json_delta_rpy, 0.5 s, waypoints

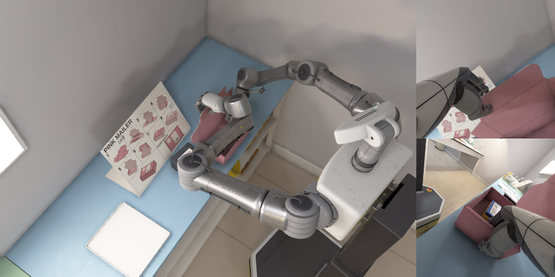R 672 -162 805, -2 7 -100, -25 96 7, 5, tips 16 37 134, 25 58 135, 7 58 135, -12 55 132. L 705 1 1036, 26 4 -97, -95 -16 -26, 15, tips 16 -35 134, 25 -67 135, 6 -65 136, -11 -65 131. Base. Camera -33 771 2527, 36 -38 -85, -72 -69 1

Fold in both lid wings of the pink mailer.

{"right": {"position": {"x": 0.1, "y": -0.1, "z": 0.3}, "grip": 0.00, "thumb": {"thumb_x": -6.0, "thumb_y": 19.0, "thumb_z": -7.1}, "index": {"index_x": -2.3, "index_y": -10.8, "index_z": -4.4}, "middle": {"middle_x": -0.4, "middle_y": -3.2, "middle_z": -1.7}, "ring": {"ring_x": 1.0, "ring_y": -5.0, "ring_z": -2.0}}, "left": {"position": {"x": 0.0, "y": -0.1, "z": 0.1}, "grip": 0.01, "thumb": {"thumb_x": 1.5, "thumb_y": -6.1, "thumb_z": 0.0}, "index": {"index_x": 0.0, "index_y": 7.6, "index_z": 0.1}, "middle": {"middle_x": 0.0, "middle_y": 10.2, "middle_z": -0.5}, "ring": {"ring_x": 0.0, "ring_y": 9.6, "ring_z": 0.1}}, "base": {"forward": -0.1, "left": 0.0, "turn_left": 0.0}}
